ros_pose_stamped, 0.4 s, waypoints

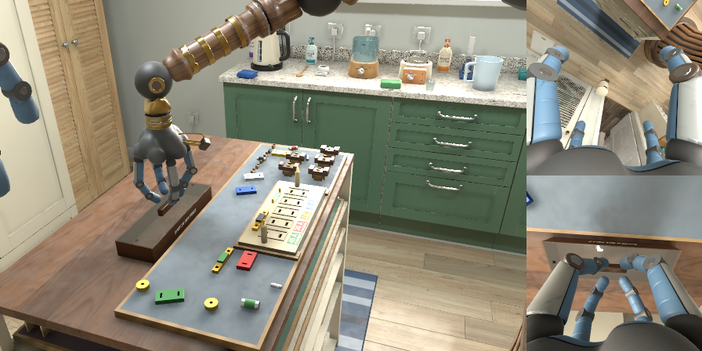R 786 -32 97, 1 0 -100, 53 85 0, 36, tips 0 -28 179, 28 0 179, 0 27 179, -28 0 179. L 523 554 509, 0 0 -100, 0 -100 0, 195, tips 0 110 179, 110 0 179, 0 -110 179, -110 0 179. Base. Camera 92 719 664, 44 -77 -46, -87 -48 -2
right_pose: {position: {x: 0.7863, y: -0.0318, z: 0.0975}, orientation: {x: 0.274, y: 0.962, z: -0.001, w: 0.003}}
right_gripper: {position: 0.0356}
right_thumb: {thumb_x: 0.0000, thumb_y: -0.0279, thumb_z: 0.1791}
right_index: {index_x: 0.0277, index_y: -0.0002, index_z: 0.1785}
right_middle: {middle_x: -0.0003, middle_y: 0.0274, middle_z: 0.1788}
right_ring: {ring_x: -0.0280, ring_y: -0.0002, ring_z: 0.1786}
left_pose: {position: {x: 0.5225, y: 0.5544, z: 0.5092}, orientation: {x: 1.000, y: 0.000, z: -0.001, w: 0.000}}
left_gripper: {position: 0.1954}
left_thumb: {thumb_x: 0.0000, thumb_y: 0.1097, thumb_z: 0.1788}
left_index: {index_x: 0.1099, index_y: 0.0000, index_z: 0.1788}
left_middle: {middle_x: 0.0000, middle_y: -0.1098, middle_z: 0.1788}
left_ring: {ring_x: -0.1098, ring_y: 0.0000, ring_z: 0.1788}
base: {forward: 0.0000, left: 0.0000, turn_left: 0.000}

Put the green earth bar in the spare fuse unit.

right_pose: {position: {x: 0.6912, y: 0.0033, z: 0.1047}, orientation: {x: -0.026, y: 1.000, z: 0.000, w: 0.002}}
right_gripper: {position: 0.0359}
right_thumb: {thumb_x: 0.0000, thumb_y: -0.0278, thumb_z: 0.1791}
right_index: {index_x: 0.0281, index_y: -0.0001, index_z: 0.1787}
right_middle: {middle_x: -0.0002, middle_y: 0.0277, middle_z: 0.1789}
right_ring: {ring_x: -0.0279, ring_y: -0.0003, ring_z: 0.1786}
left_pose: {position: {x: 0.5221, y: 0.5539, z: 0.5096}, orientation: {x: 1.000, y: 0.000, z: -0.001, w: 0.000}}
base: {forward: 0.0000, left: 0.0001, turn_left: 0.000}
